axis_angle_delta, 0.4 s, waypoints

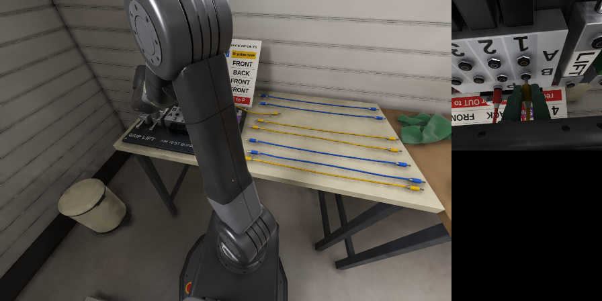R 490 366 90, 64 0 -77, 0 100 0, 13. Base. Head 13 48. Camera -93 19 506, 65 15 -74, 23 -97 0

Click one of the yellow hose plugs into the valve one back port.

position: 0.0 0.0 -1.1; rotation: -0.61 0.70 -0.36 0.2; gripper: 0.0
base: 0.0 0.0 0.0
